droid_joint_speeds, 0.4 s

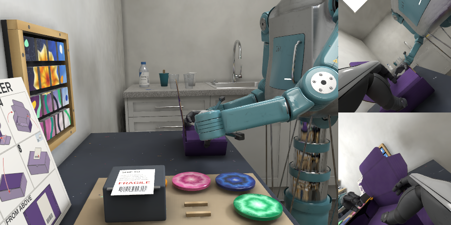R joints -6 10 -1 85 112 -44 -30, 412 -117 69, 16 97 -16, 98 -14 12, 61, tips 15 8 125, 21 84 125, 4 84 125. L joints 37 17 -27 52 106 -86 -102, 445 88 74, -9 -63 -77, 11 76 -64, 30, tips 15 -13 125, 15 -72 125, 6 -43 74. Torso joints 374. Base. Camera 690 958 322, -14 -97 -18, -99 15 -2

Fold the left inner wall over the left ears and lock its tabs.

[0.00, 0.00, 0.00, 0.00, 0.00, 0.00, 0.00, 0.38, -0.002, 0.005, 0.000, 0.000, 0.000, 0.000, 0.000, 0.000, 0.000, -0.04, 0.06, -0.22, 0.57, -0.40, 0.31, 0.53, 1.00, 0.010, -0.115, -0.030, 0.013, 0.075, -0.035, 0.000, 0.000, -0.008, 0.000, 0.000, 0.000, 0.000]
